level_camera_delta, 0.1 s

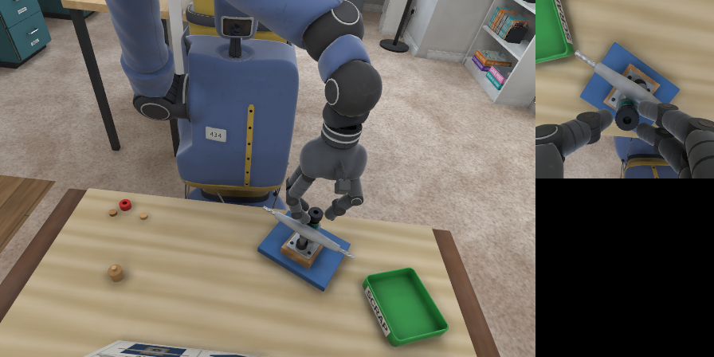R 139 488 427, 0 100 1, -100 0 4, 29, tips 0 -26 176, 15 25 178, -15 26 178. Camera 625, 6 69 72, 100 -8 0

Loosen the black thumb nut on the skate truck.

R500501499500553501499t500500500i500500499m500500500
